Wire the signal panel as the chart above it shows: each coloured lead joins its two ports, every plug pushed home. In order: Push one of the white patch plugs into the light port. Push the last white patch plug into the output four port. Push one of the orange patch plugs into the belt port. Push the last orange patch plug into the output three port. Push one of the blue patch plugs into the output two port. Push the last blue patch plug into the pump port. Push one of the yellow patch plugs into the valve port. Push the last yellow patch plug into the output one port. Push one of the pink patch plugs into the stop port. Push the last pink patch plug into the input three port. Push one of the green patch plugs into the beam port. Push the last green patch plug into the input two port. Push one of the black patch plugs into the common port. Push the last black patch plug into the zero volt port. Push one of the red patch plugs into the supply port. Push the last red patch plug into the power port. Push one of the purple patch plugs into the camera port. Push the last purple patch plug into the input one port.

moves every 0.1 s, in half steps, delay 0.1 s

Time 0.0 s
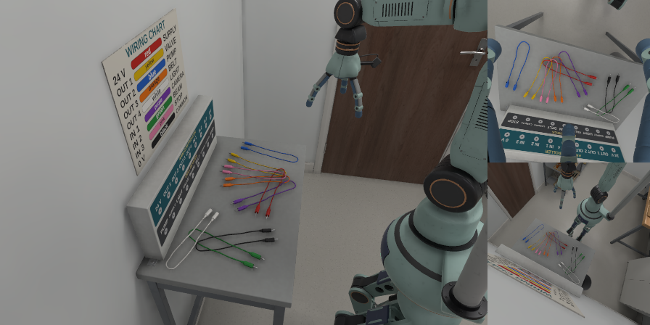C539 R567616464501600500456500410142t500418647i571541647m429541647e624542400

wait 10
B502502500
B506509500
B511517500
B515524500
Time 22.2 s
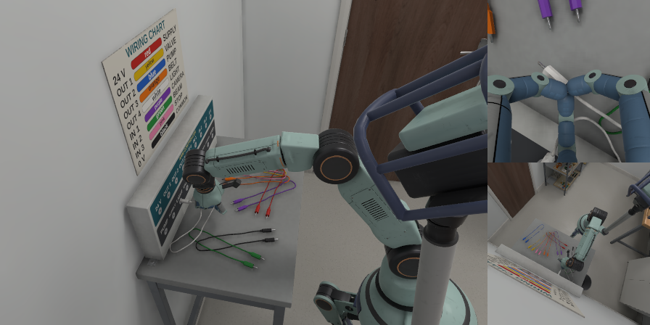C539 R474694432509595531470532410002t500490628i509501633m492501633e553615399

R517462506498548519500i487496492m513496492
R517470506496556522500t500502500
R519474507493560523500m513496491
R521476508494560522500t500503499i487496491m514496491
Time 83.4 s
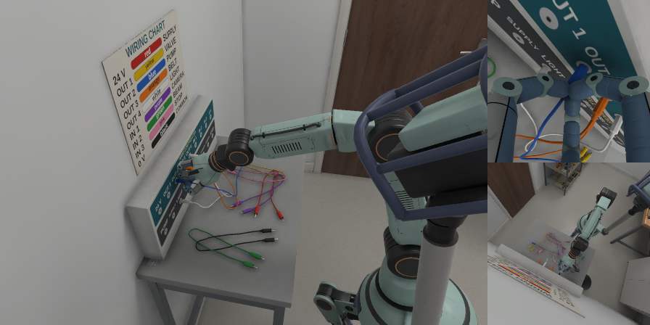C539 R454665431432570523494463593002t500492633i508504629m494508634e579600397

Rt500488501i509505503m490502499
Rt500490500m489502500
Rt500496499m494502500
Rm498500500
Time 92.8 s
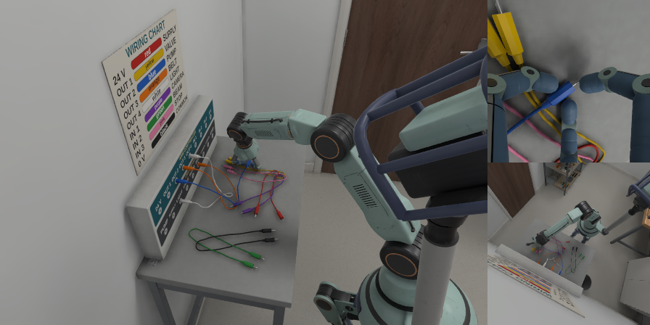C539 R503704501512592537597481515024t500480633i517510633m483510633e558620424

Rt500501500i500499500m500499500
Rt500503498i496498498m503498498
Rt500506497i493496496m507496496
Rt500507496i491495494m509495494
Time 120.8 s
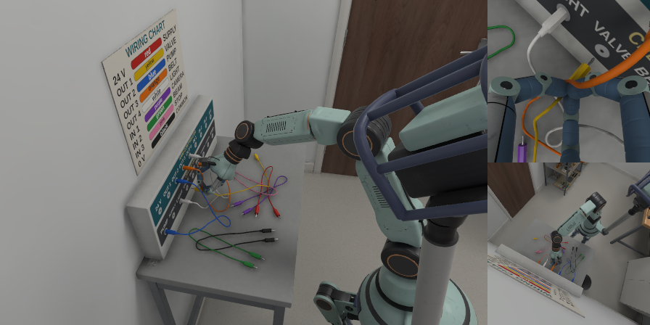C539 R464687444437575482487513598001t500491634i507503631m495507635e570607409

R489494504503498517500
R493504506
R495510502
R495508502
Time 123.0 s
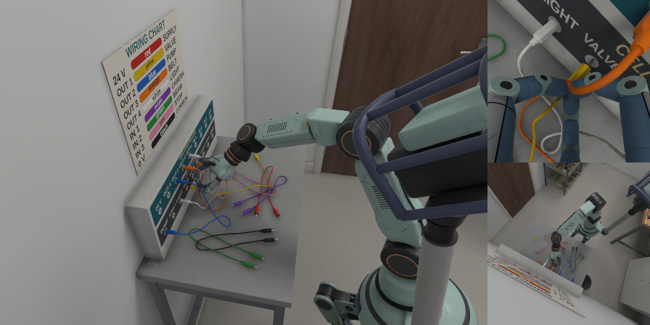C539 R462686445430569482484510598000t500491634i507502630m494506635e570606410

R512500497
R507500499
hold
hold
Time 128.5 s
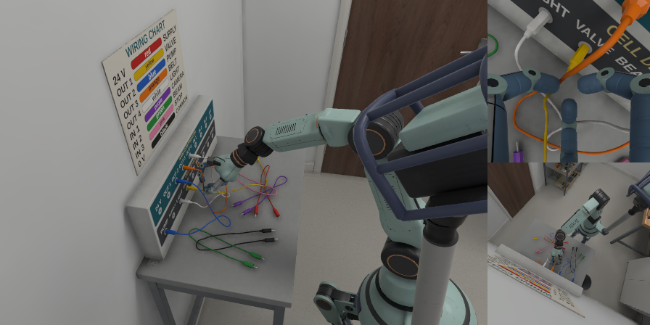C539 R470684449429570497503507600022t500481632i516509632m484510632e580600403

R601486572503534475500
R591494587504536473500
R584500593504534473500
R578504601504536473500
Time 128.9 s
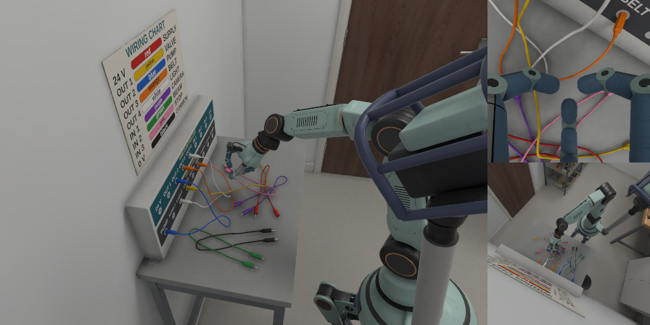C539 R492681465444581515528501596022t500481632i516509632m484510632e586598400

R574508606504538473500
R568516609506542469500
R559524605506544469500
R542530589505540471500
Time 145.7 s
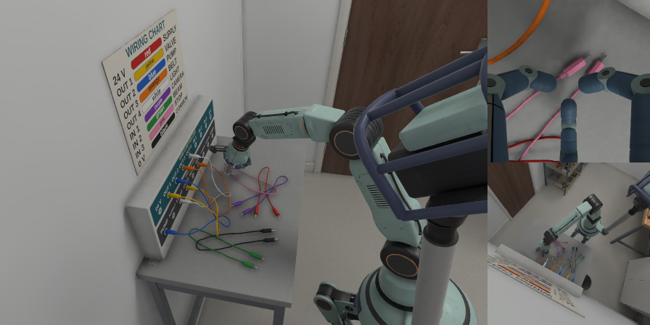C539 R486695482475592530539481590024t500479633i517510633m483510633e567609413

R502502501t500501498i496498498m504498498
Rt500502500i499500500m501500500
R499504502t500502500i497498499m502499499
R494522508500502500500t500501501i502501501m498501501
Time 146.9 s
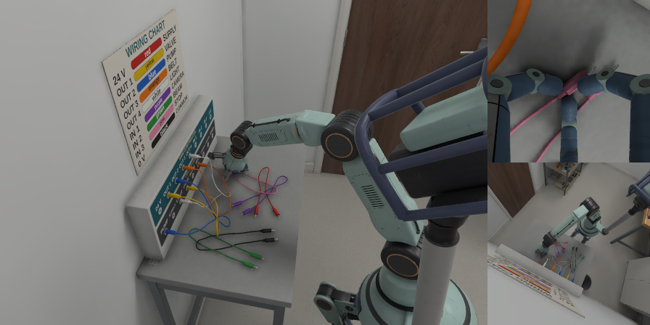C539 R484705486476592531542481589016t500485633i516510631m487508632e562614417

Rt500504500m504497500
Rt500499500m504498500
Rt500501499i500499501m501499499
R500512500t500503498i496497499m504497497
R499508502t500506496i493495497m507496494
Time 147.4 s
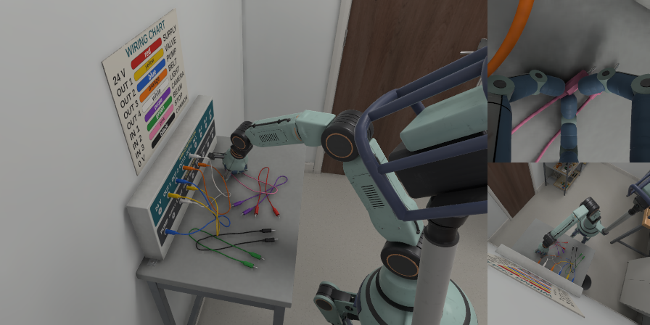C539 R484705485476592531542481589013t500487632i517510631m490506633e562614417

R499502502t500507496i491495497m508495494
R499496502i492495497
R498482504
R498466504i498499501m507495495
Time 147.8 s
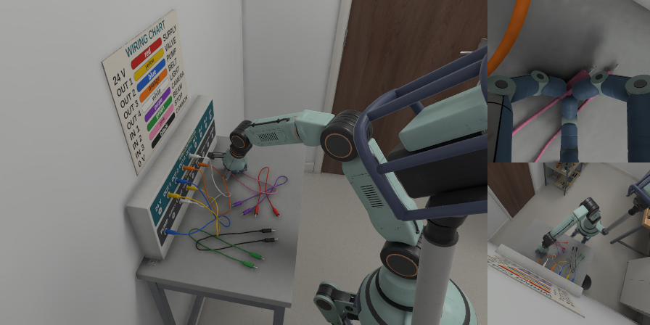C539 R483703486476592531541481589007t500488632i510506627m491507633e562614417

R497452501t500504497i500500502m506496496
R500450500
R500468500
hold
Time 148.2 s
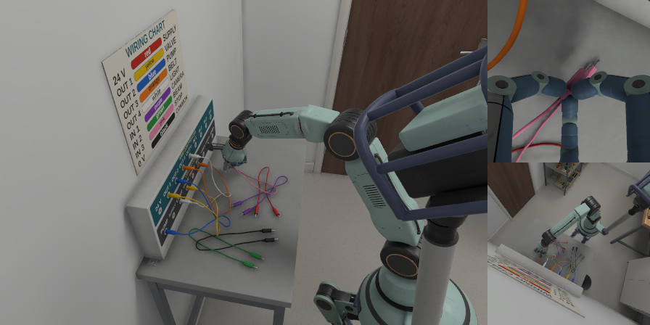C539 R483694486476592531542481589007t500488633i510506628m491507633e564612416

hold
hold
hold
R508464497507504503500
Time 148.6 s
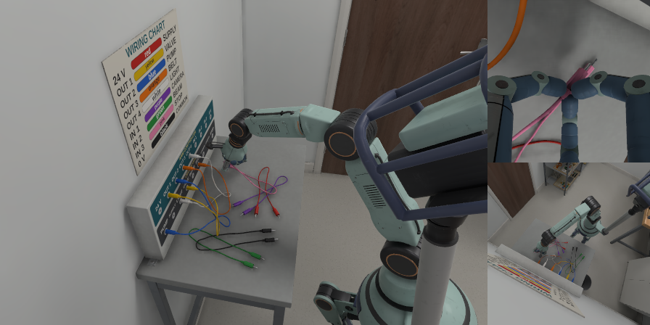C539 R483694486476592531542481589007t500489632i510506629m491507633e564612416

R519426493514506507500
R532400489520508509500
R539392488522512510500
R544386487524512511500i499499499
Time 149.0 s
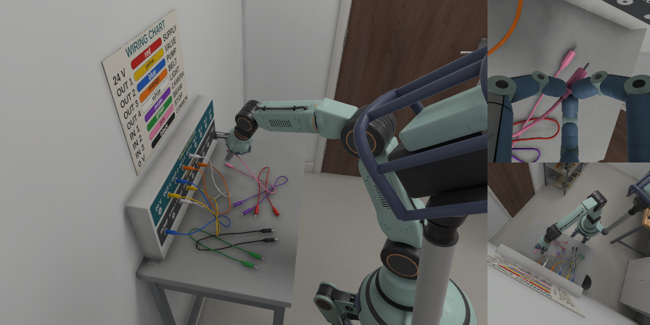C539 R489674485473585544549472583007t500489632i511506629m491507633e575603406

R546386486522512510500i498499499m506495495
R546386486520510509500t500505497i497499498m507494494
R545386488520510509500t500506496i496498498
R545388488520510509500
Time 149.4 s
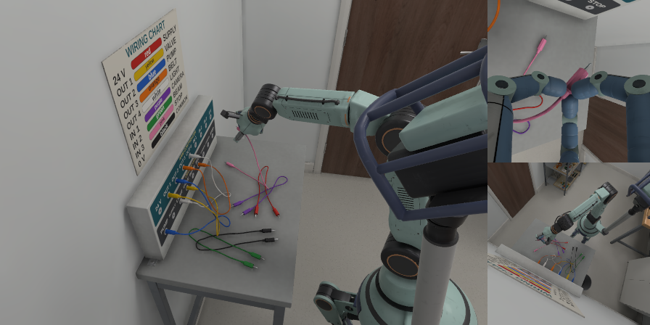C539 R499649482470574560557464574006t500489633i510506628m491507633e590596396

R544388487520510509500
R541386488520510509500i498499499
R541386488518510509500t500505497i499500501
R538384489518510509500t500504497i501500501m506495495
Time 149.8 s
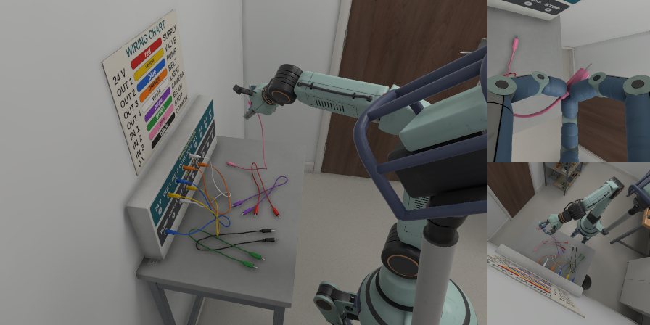C539 R508623480469563572565459564006t500489633i509505627m491506633e601594389

R536384490518510509500i501501502m505496495
R530382492518510509500t500505497i500500501m506495495
R528380493518510509500t500505496m507494494
R520382494516508508500t500505497m506495495
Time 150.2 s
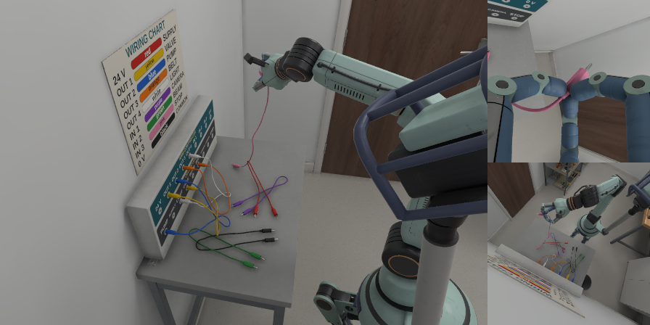C539 R515597478471550581572456553006t500489633i509506627m491506633e605594387

R515386496514506507500t500505496i499499501m507494494
R507406499511504505500t500506496i498499500m508494493
R504432500507504503500
R500466500
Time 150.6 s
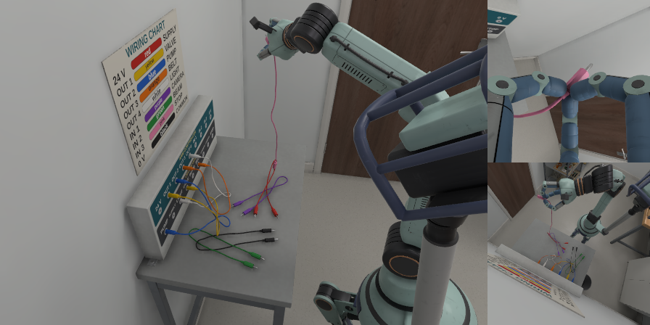C539 R518576478472543586576455547006t500489633i509505627m491506633e601594389

Rt500504497i501501502m505495495
hold
hold
hold
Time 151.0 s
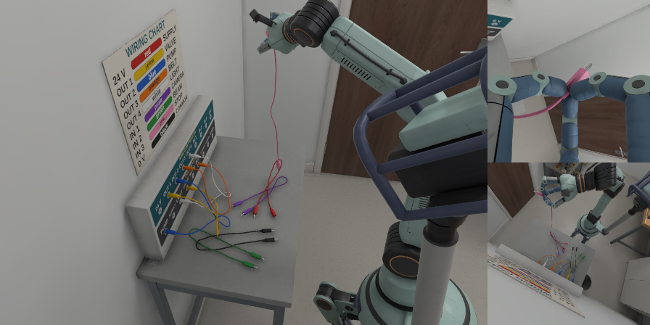C539 R518575478472542586576455546006t500489633i509506628m491506633e601594390

hold
hold
hold
hold
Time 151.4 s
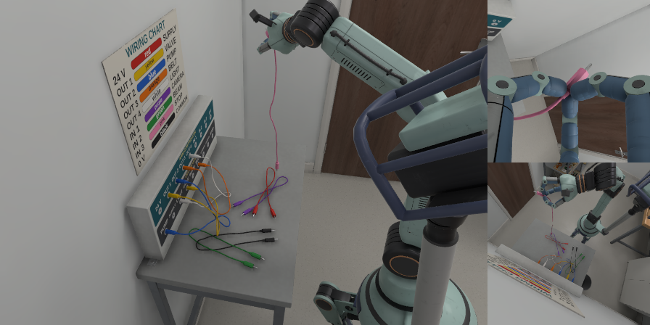C539 R518575478472542586576455546006t500489633i509506628m491506633e601594390

hold
hold
hold
hold
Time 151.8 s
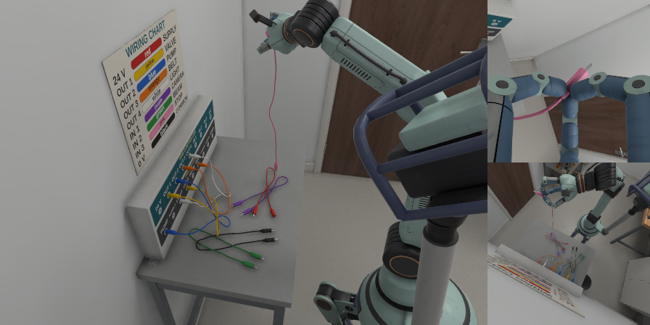C539 R518575478472542586576455546006t500489633i509506628m491506633e601594390

hold
hold
hold
hold
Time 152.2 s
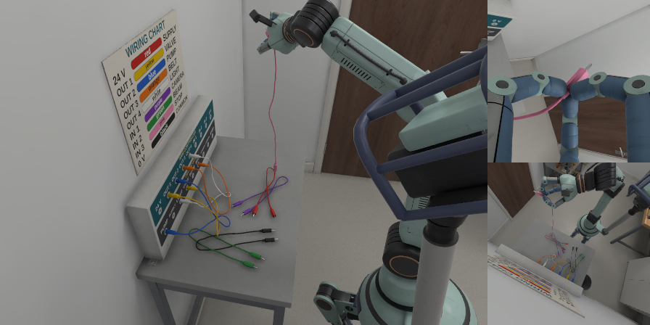C539 R518575478472542586576455546006t500489633i509506628m491506633e601594390

hold
hold
hold
hold
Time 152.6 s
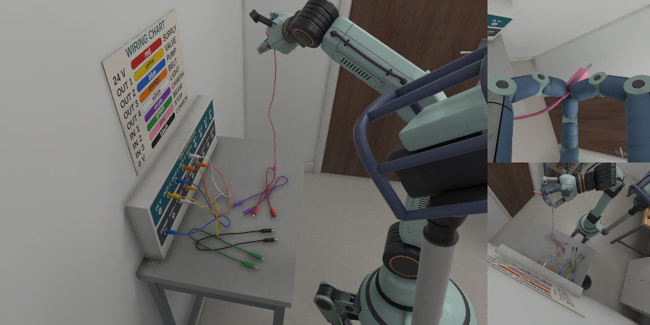C539 R518575478472542586576455546006t500489633i509506628m491506633e601594390

hold
hold
hold
hold
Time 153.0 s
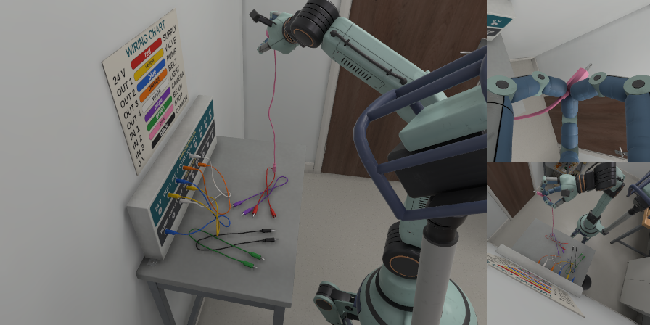C539 R518575478472542586576455546006t500489633i509506628m491506633e601594390

hold
hold
hold
Ri502501503m505494495
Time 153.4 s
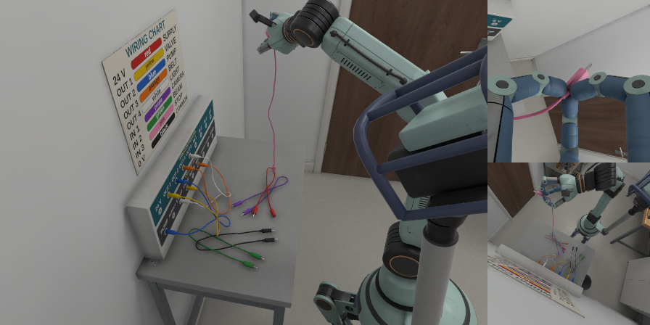C539 R518575478472542586576455546006t500489633i509506628m491506633e601594390

hold
hold
hold
Ri500500501m505495495
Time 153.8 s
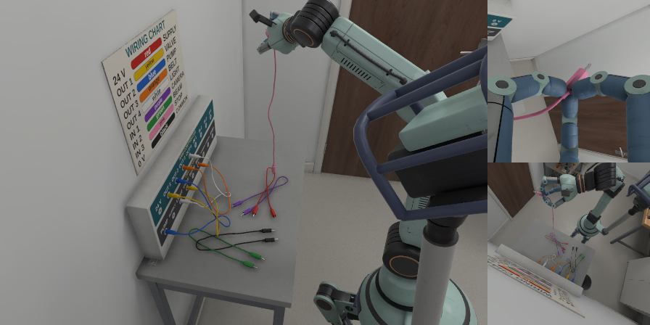C539 R518575478472542586576455546007t500489633i511506629m491506633e601594390

hold
hold
hold
hold
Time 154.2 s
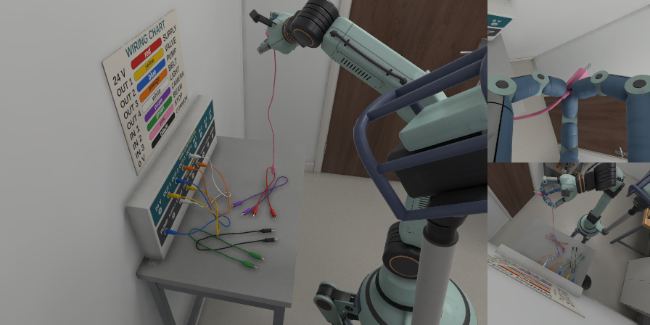C539 R518575478472542586576455546007t500489633i511506629m491506633e601594390

Ri499499500
hold
hold
hold
hold
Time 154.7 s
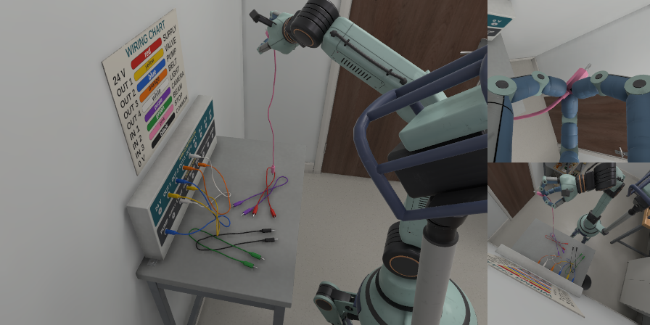C539 R518575478472542586576455546007t500489633i511506629m491506633e601594390

R506502525497490496500
R513506553494482495500
R516510565493476492500i498499499m505496495
R516516565493474492500t500505496i497498498m506495494
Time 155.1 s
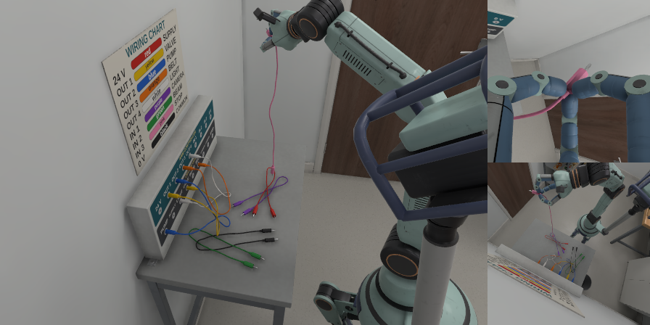C539 R519577487464547581568454557007t500489633i511506629m491506633e597594389

R517528563493472492500t500504497i498499499m505496496
R514540564493468492500
R511552561493468492500i499499500
R508562557493470492500
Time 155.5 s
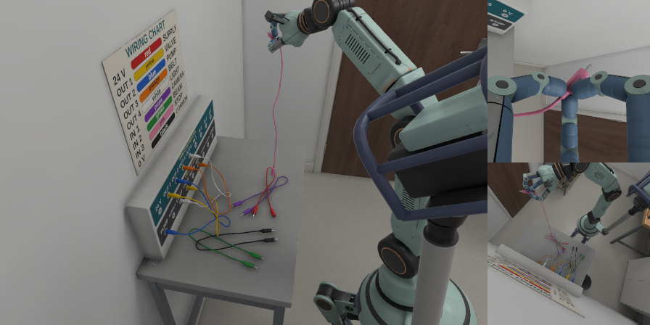C539 R522585500451554568551455573007t500489633i511506629m491506633e592596394

R508568553494474493500
R507570554494478493500
R508570559494480493500
R510576567494480493500
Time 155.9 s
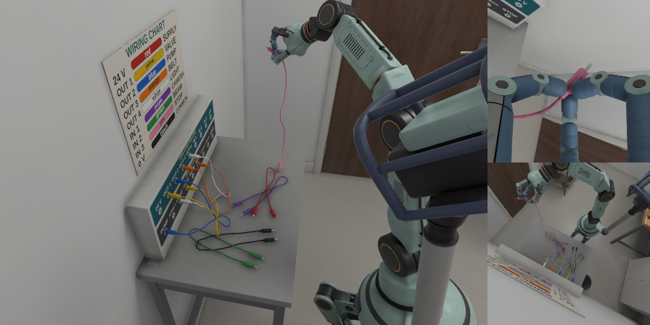C539 R524601512442560556534456583007t500489633i511506629m491506633e589598403

R511586565496482494500
R508596559495484496500
R498612537495484496500
R490624513496482494500
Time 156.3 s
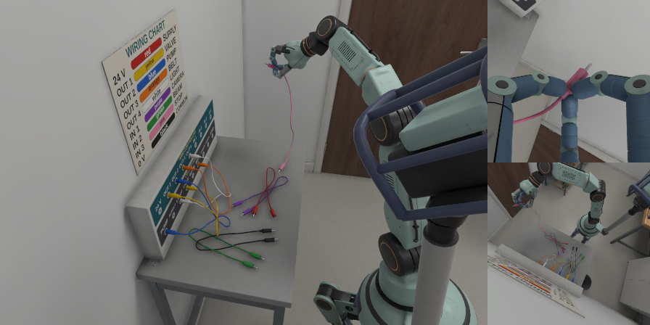C539 R525622524438564545521458588007t500489633i511506629m491506633e588601414

R479626492494480493500
R471624486494482495500t500505496i497498498m506496495
R460626486494482495500t500504497i498499499m505497496
R450622483494482493500
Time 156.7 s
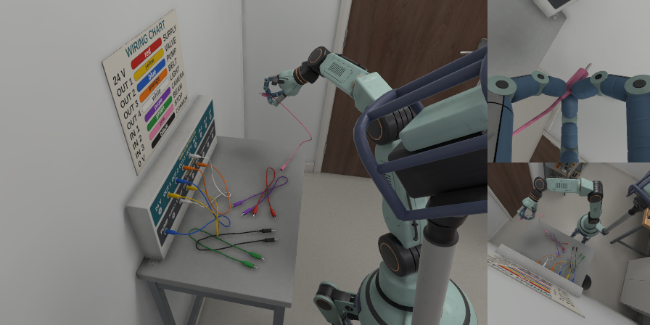C539 R519650522435568534506461592007t500489633i510506628m491506633e585603418

R440616483494482493500t500505497i498499499m506496495
R429606486495484496500t500504497i498499500m505496496
R416598491495484496500t500505497i498499499m506496495
R403588499495484496500t500505496i497498498m507495494
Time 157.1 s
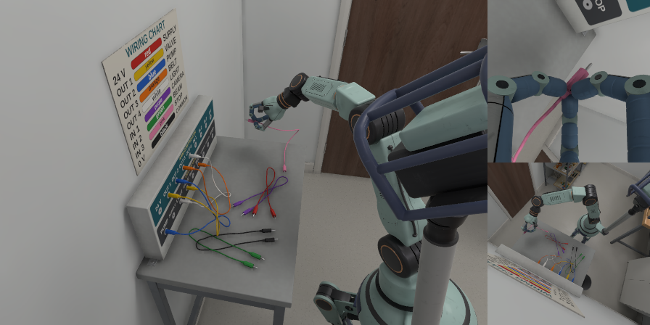C539 R503674518435572522493464593006t500489633i510506628m491507633e578610427

R397570507497486496500t500506496
R397554513497490496500i497498499
R414534513498494499500
R442518510
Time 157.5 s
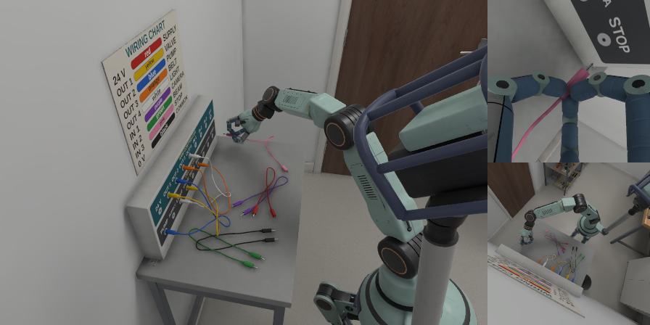C539 R482687520436575515484467593005t500489633i509505627m491507633e567623438

R473504505
Rt500505497i500500502m506495495
R500498500t500504497i501501502m505496496
hold
